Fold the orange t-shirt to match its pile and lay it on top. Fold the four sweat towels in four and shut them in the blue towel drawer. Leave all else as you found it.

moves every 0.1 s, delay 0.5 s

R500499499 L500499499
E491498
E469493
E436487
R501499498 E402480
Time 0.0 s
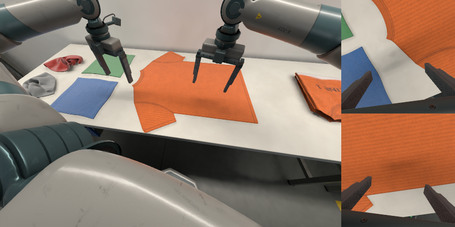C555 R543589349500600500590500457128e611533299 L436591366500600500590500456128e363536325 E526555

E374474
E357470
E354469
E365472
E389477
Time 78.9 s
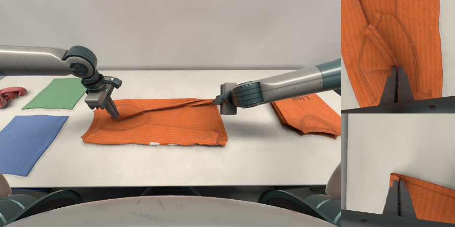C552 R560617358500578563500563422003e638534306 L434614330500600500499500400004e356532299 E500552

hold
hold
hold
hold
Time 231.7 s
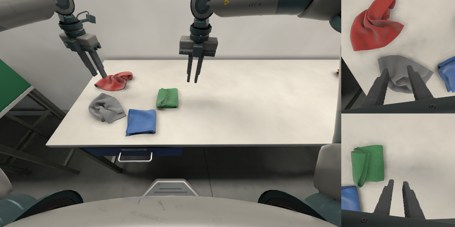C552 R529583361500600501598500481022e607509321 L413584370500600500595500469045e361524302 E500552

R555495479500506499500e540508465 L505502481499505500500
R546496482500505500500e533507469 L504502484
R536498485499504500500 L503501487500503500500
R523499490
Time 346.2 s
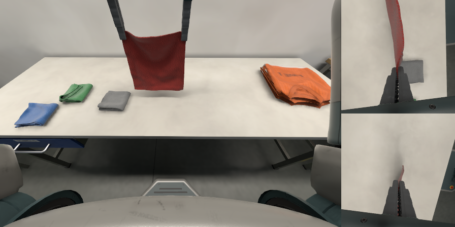C552 R514549386500600500501500400003e571493324 L451548385500600499501499400003e400503321 E500552

R501538472e526504499 L500537472
R501538468 L500538468
R501537467 L501537466
R501535466 L501535466
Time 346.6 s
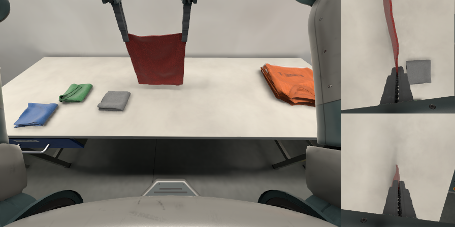C552 R514555392500600500501500400003e569497326 L451555391500600500501500400003e402506323 E500552

R501533466 L501533466e478512493
R501532464 L501531465
R501530464 L501531464
R501530463 L501530463
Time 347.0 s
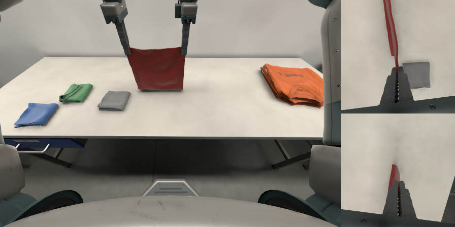C552 R515567383500600501501501400003e578498326 L451567383500600501501501400003e392511321 E500552

R501529463 L501530463
R501530463e510504499 L501529463
R501529463e508503499 L501529462
R501529462e507503499 L501529462
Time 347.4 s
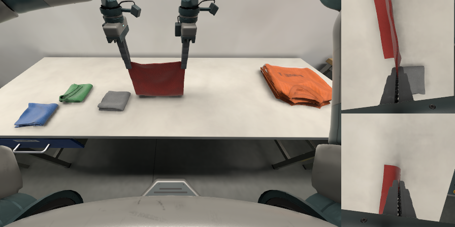C552 R515577373500600501501501400003e585499325 L451577372500600501501501400003e385514318 E500552

R501528462e506504500 L501529462e487510494
R501528462e505505501 L501528462e488510494
R501528462e503505502 L501528462e489510495
R501527461e502505502 L501527461e490511495
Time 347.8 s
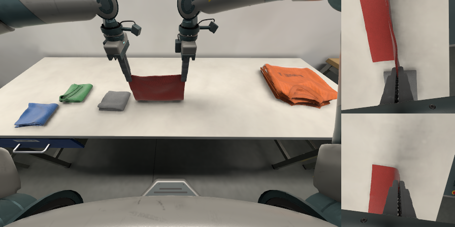C552 R515587362500600501501501400003e589500324 L451587361500600501501501400003e379518316 E500552

R501526460e500504502 L500526460e490511496
R501524460e499503502 L501524459e491510496
R501522459e498503502 L501522459
R501520461e496502502 L501520460
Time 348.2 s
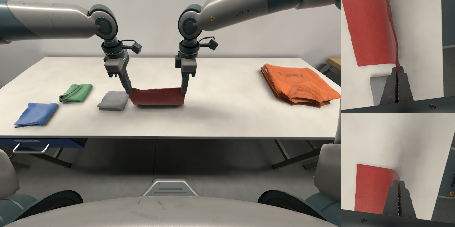C552 R515596351500600501501501400003e591500323 L451596350500600501501501400003e374521314 E500552

R501517463 L501517463
R501514468 L501513468
R501510474 L501510474
R500506483 L500506482
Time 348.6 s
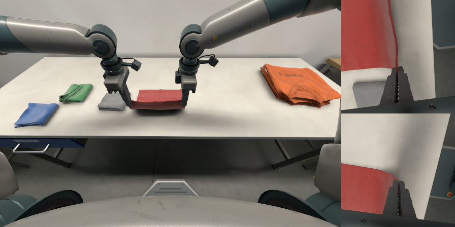C552 R515604338500600501501501400003e591500324 L451604338500600501501501400003e371523312 E500552

R501503490
hold
hold
L501499499
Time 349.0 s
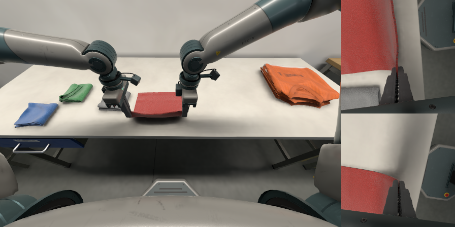C552 R515609328500600501500501400003e589500324 L451609328500600501501501400003e370525311 E500552

R500499499
R500498500 L501498500
R500495503498499500500 L501495502498501500500
R500491507496499500500 L501491505496501500500
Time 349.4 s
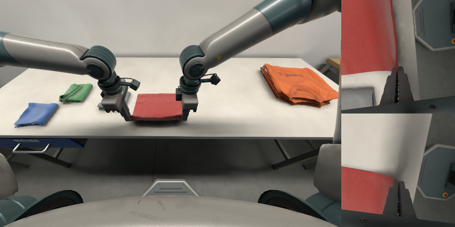C552 R515610326500600500501500400003e589500324 L451610325500600500501500400003e369526311 E500552

R501486513493500500500 L502486510493501500500
R501483519490500500500 L503483514490500500500
R501484524488500500500 L503483520488500500500
R501485529487500500500 L503485525487500500500
R501489532486500500500e497520512 L503488530487500500500e519501516
R501491535486500500500 L502491534487500500500e522503519
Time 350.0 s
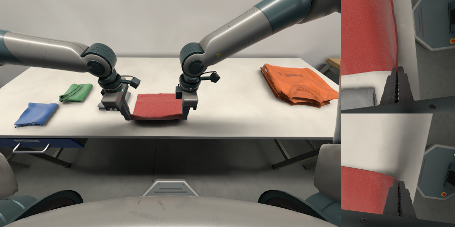C552 R515608328500600497501497400003e590501324 L451608327500600497501497400003e370525311 E500552

R500493537487499500500 L502493537487500500500e525505521
R500495537487499500500 L502496538487500500500e528509523
R501500538488500500500 L502499538488500500500e529511523
R501504537488500500500 L503503537488500500500
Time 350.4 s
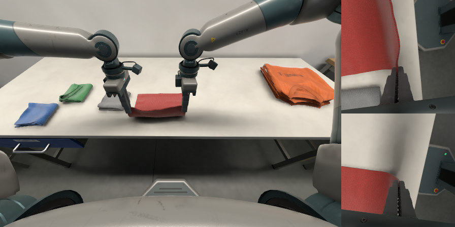C552 R515603337500599484501484401003e592506327 L452603334500599483501483401003e373525315 E500552

R501509537488500500500 L503508536489500500500
R501513535489500500500 L503512535489500500500
R501516535490500500500 L502515534490500501500
R501518533491500500500 L501517533491500501500
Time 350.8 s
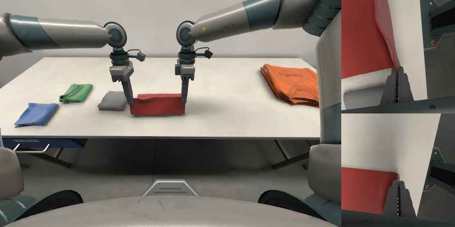C552 R515602348500595469501469405003e587513331 L452602346501595469501469405003e381527321 E500552

R501520532493500500500 L501520532493500501500
R501522531494500500500 L501522530494500500500e536523519
R500523528495500499500 L500524527495500500500e535522517
R500523525496500499500 L500524524496500500500
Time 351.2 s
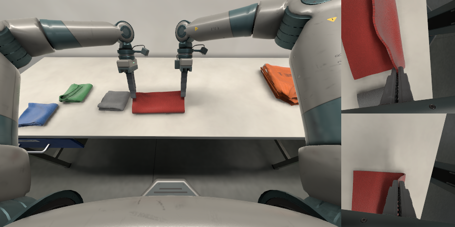C552 R515605360500590457501457410003e580523336 L453605357501590457501457410003e391533328 E500552

R500521520497500499500 L500522519497500500500
R500517515498500500500 L500518514498501501500
R501511509 L500511508
L500505504499500501500
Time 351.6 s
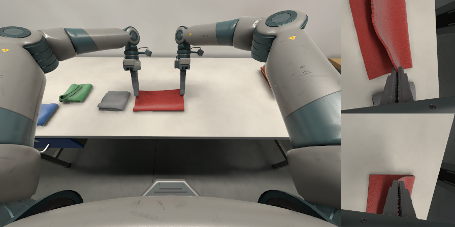C552 R515612370500587450501450413003e570534340 L453612367501587450501450413003e401540334 E500552

R501502500
hold
hold
R500499498499500500500
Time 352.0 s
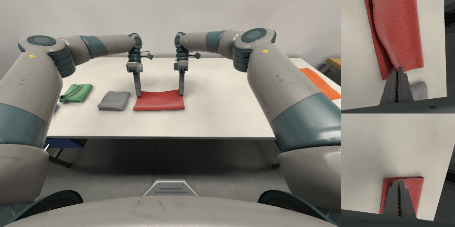C552 R515618376500585447501447415003e562542341 L453619373500585447500447415003e408545336 E500552

hold
hold
hold
R501499499500500500515 L501499498500500500515
hold
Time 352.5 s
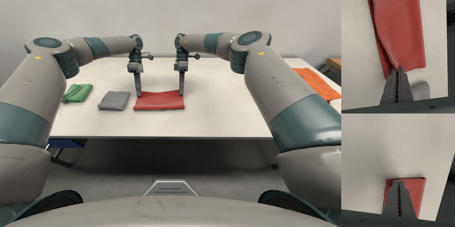C552 R515619377500585448501448415003e561543342 L453619373500585447501447415003e409546337 E500552

hold
hold
hold
hold
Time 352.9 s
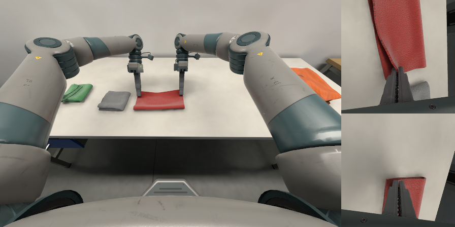C552 R515619377500585447501447415003e560543342 L453619373500585447501447415006e409546337 E500552

R500499500502500500500 L500499501502500500500
R500499502504500500500 L500499503504500500500
R500499505506500500500 L501499505506500500500
R501499507508500500500 L501498507508500500500
R501499509510500500500 L501499509510500500500
R501499510511500500500 L501499510511500500500
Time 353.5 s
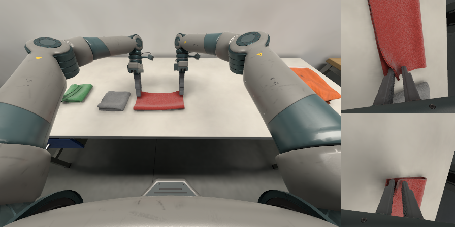C552 R515619377500585448501448415018e560544342 L453619373500585447501447415018e409546337 E500552

R500499511512500500500 L501500511512500500500
R500499512512500500500 L501499511512500500500
R500500512512500500500 L501499511512500500500
R500500512512500501500 L501499512512500500500e493491496
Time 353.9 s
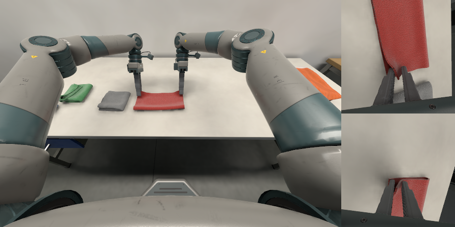C552 R515619379501589454501454411018e563541341 L453619376500589454501454411018e407544336 E500552

R500500512513500501500e509487497 L501500512512500500500
R501500512513500501500 L500500512513500500500
R501500512513500500500 L500500512513500500500
R500499512512500500500 L500499512512500500500
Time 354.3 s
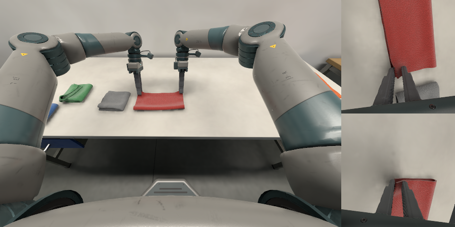C552 R515619383501594465501465406018e566537341 L453619379500594465501465406018e403541335 E500552

R500498511511500500500 L501498512511500500500
R500496511509500501500 L501496511509500500500
R501489510506500500500 L500488510507500500500
R500481508 L501481508
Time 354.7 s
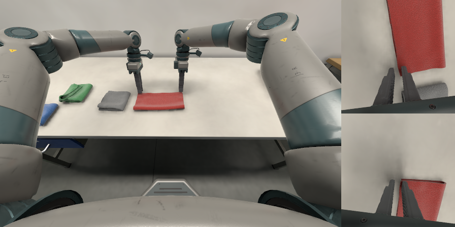C552 R515619388500598480501480402018e570531340 L453619384500598480501480402018e400538333 E500552

R500476507502500500500 L500476507
R500477505 L500478505
R501483503 L500484503
L501490501
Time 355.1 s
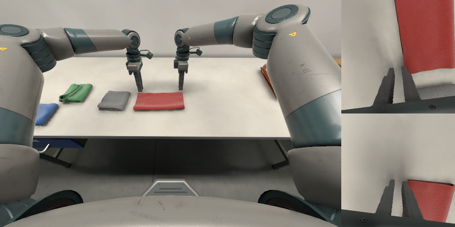C552 R515618391500599488501488401018e572528339 L453619387500599488501488401018e398536332 E500552

hold
hold
hold
hold
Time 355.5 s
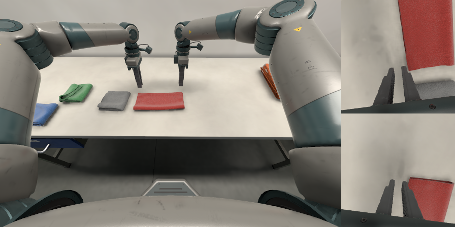C552 R515612393500599490501490401018e571525338 L453612389500599490501490401018e398534332 E500552

R506498497500499500500 L504498497500498500500
R512497496501498500500 L508496496501495501500e507495502
R521495494501497500500 L514494494501491501500
R527493492502496500500 L518492492502488502500
R533492491502495501500 L522491490502485502500
R536491489502495501500e534490490 L524491490502483503500
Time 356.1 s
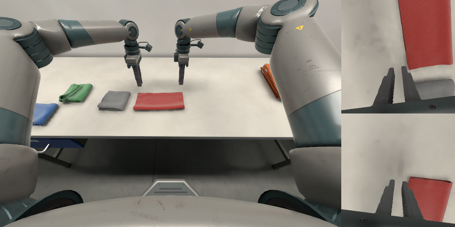C552 R515611393500599490501490401018e571525338 L453611390500599490501490401018e399533332 E500552

R539491488502494501500 L526491489502482503500
R540490488502494500500 L526491489502482503500
R540491487502494500500 L526491488503482503500
R539491487502494500500 L526492489503482503500
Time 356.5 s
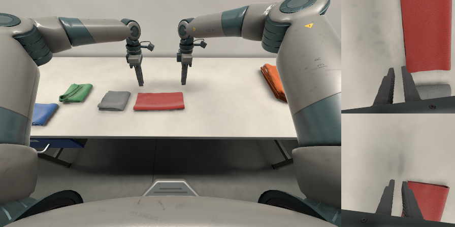C552 R521610392501600491504491400018e579523336 L457610388499600491510491401018e400530332 E500552

R538491487502494500500 L526493489503482503500e521488504
R538491487502494500500 L525495489502481503500
R537491486502494500500 L526496489502481503500
R537491486502494500500 L525497489503481503503
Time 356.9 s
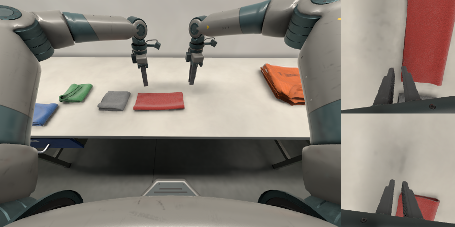C552 R533607389500600494511494401018e591519332 L465607385498600493529494405018e405527333 E500552

R537491485502494500500e532496481 L525498489503482502500
R537491485502494500500e531496480 L525498489503482502503
R536491485502494500500e531497479 L525499489502482501500
R536492485502493500500e530499480 L525499488502482501503
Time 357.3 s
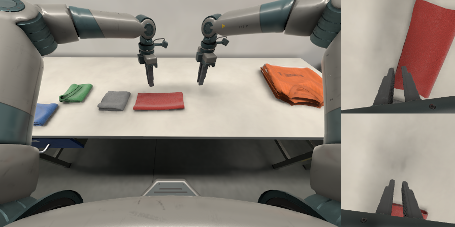C552 R545605385500600496517496402018e603517326 L473606382495600495548498412018e410523333 E500552

R535492484501493500500 L525499488502481501500
R535492483500492500500 L525499488503481502500
R534492481500492500500 L525500489503481502500
R534492480500492500500 L525500489503482502505e526493501
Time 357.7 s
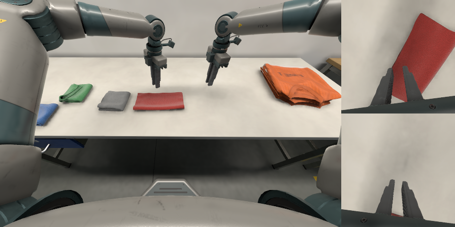C552 R557602380500600499524499403018e614515319 L482605379493600497566503425023e416520334 E500552

R533492477500492500500 L525501489502482501500
R532493476500492499500 L525501489502482501500
R531492474500491499500 L524501489502481501500
R531492474500491499500e525503474 L524501489503481502505
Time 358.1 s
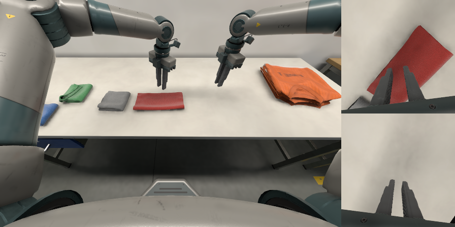C552 R569600376500600500532500405018e624515312 L490605375491600499580506440026e423518335 E500552

R530493472499491500500e525503472 L524502489503481502500
R530493471499492500500 L524502489503482502503
R529493470499492500500 L524503489502482501500
R529493470500492500500 L524504489502482501500
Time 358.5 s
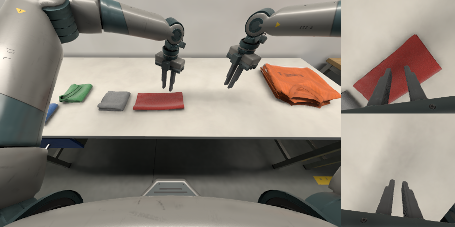C552 R578598370500600501539501408018e633516304 L497606373490600499589508455031e431516335 E500552

R527493471500492499500 L523504490502483501500
R525494473500493499500 L521504490502484501503e526499498
R520495477499494499500 L517504492502486501500
R516496481499495500500 L513503494502489501500
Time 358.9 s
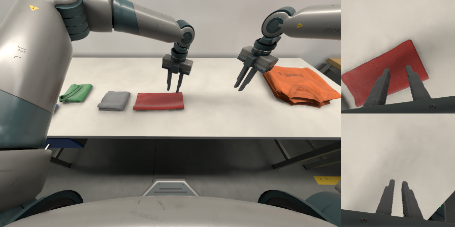C552 R587596362500600500548501412018e642517294 L504607370488599500596512474039e439515335 E500552

R509497487 L508502496
L504500497
hold
hold
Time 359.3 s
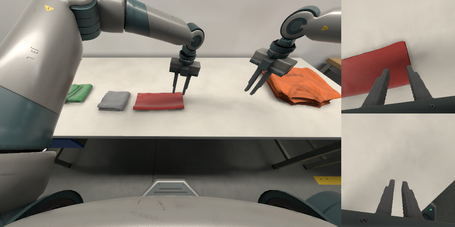C552 R596594353500600501555501417018e649520284 L511608367487599499599513493042e446514335 E500552

hold
hold
hold
L498499499
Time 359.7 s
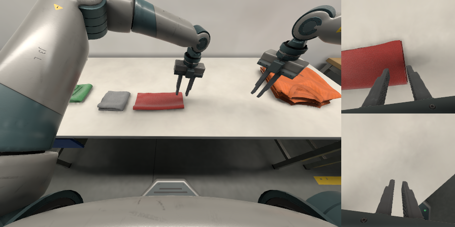C552 R599594349500600500558500419018e651522281 L514609366486599500599514501042e449514335 E500552

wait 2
L498502499
L499506499
L499512500
L499517500
L499521500
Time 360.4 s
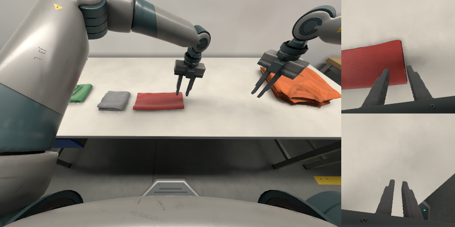C552 R599594349500600500558500419018e651522281 L514609366486599500599514500042e449514335 E500552

L499523499
L499523499
L499523499
L499519499
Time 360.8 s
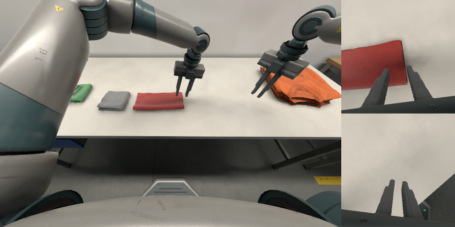C552 R599594349500600500558500419018e651522281 L514611366486599500599514500042e449516335 E500552

L499515499e504509502
hold
L499504499
hold
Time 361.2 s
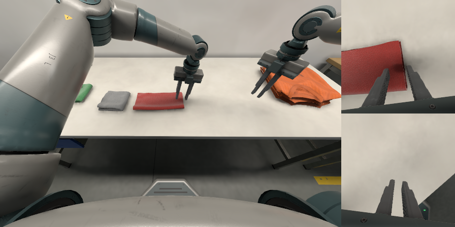C552 R599594349500600500558500419018e651522281 L514618366486599499599514500042e450521337 E500552

hold
L498503499500500501493
L497503499500500501488
L495503499500500502500
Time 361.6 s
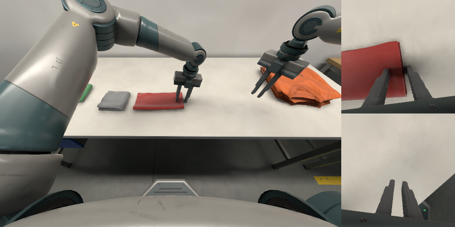C552 R599594349500600500558500419018e651522281 L514622366486599500599514501042e450522337 E500552

L495502499500500502493
L494502499
L494502499500500502497
L493502499500499502500
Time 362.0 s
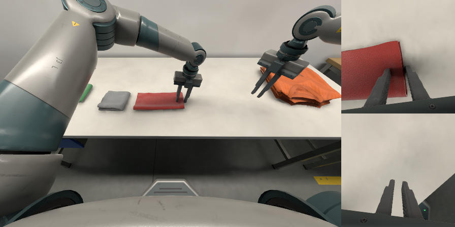C552 R599594349500600500558500419018e651522282 L514623366485599500599515500030e451522337 E500552

L494502499500499503494
L494502499
L495502499500500502493
L494502499500500502493
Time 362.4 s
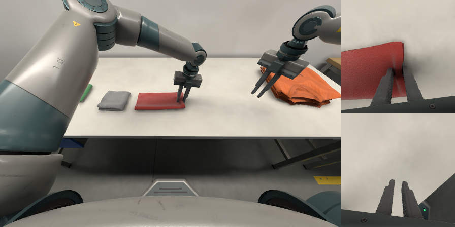C552 R599594349500600500558500419018e651522282 L513623366484599500599516500020e451522337 E500552

L494502499500501502494
L495502499500500502494
L496502499500500501495
L497502498500500500495
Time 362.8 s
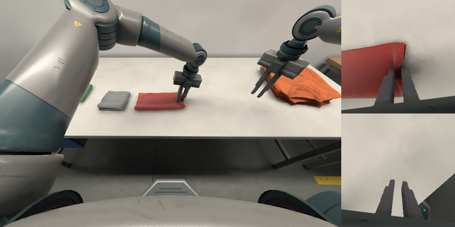C552 R599594349500600500558500419018e651522282 L512622366481598500598519501011e452522337 E500552

L498502498500500500495
hold
hold
L497498498499500498500
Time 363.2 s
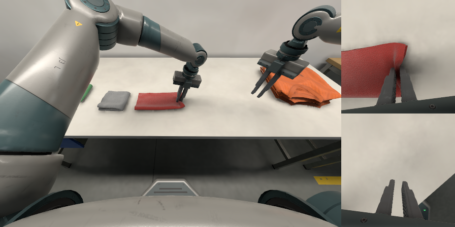C552 R599594349500600500558500419018e651522282 L511622366479598500598521501010e452522337 E500552

L495492498499500495500
L492486498500500492500
R499498499 L490479498500500489500
L486475498500500487500e454486497
L483472498500500485500e447486496
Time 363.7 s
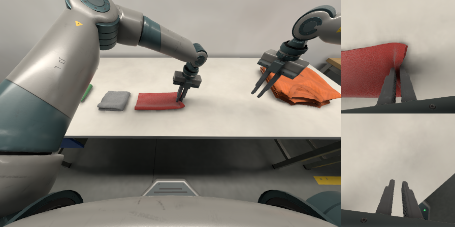C552 R599594349500600500558500419018e651522282 L511622366479598500598521501010e452522337 E500552

L479472498500500484500
L475472499500500484500
L471474499500500484500
L468476499500500484500
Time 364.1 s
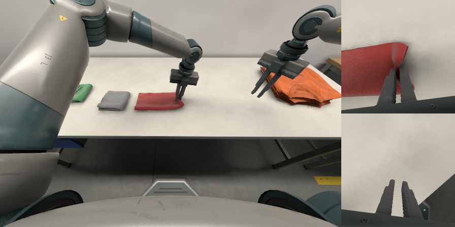C552 R599594349500600500558500419018e651522281 L508617366489599500599511501009e442518336 E500552

L466479498500500483500
L465482498500500483500
L464486498499500484500e433515480
L463489498499500484500e436518478
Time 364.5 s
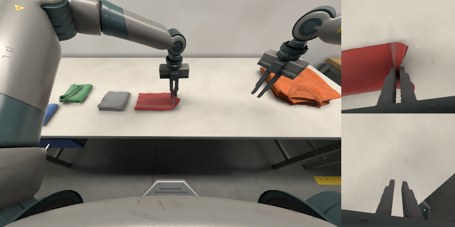C552 R600594349500600500558500419018e651522281 L501610366505600500600495501009e423515334 E500552

L462493499500500484500
L462496499500500484500
L462499498500500484500
L463502499500500484500
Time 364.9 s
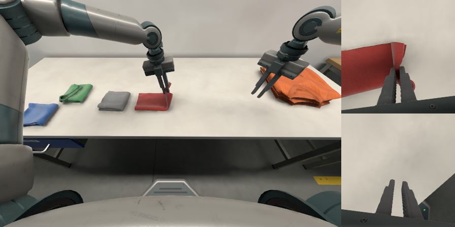C552 R600594349500600500558500419018e651522281 L491604365523597501597477501009e401517329 E500552

L464506499500500484500
L466509499500500484500
L468513499500500484500e460536472
L470516499501500484500
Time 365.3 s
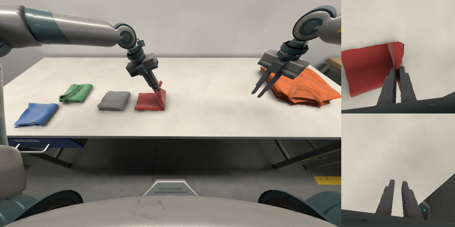C552 R600594349500600500558500419018e651522281 L480602365539592500592461501009e382524321 E500552

L473519499501500484500
L475521499500500484500
L480521499500500484500
L483521499500500486500
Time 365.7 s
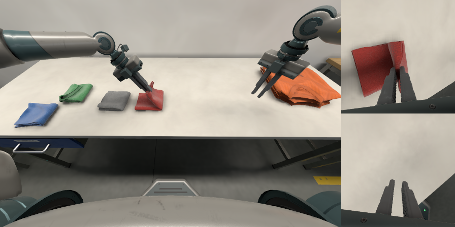C552 R600594349500600500558500419018e651522281 L469604365554584500584446501009e367536312 E500552

L488518499501499488500
L491515499501499491500
hold
L497505499500500497500
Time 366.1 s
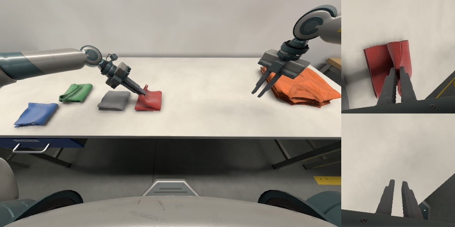C552 R600593349500600500558500419018e651522281 L462610365568573500573432501009e358547304 E500552

hold
hold
hold
hold
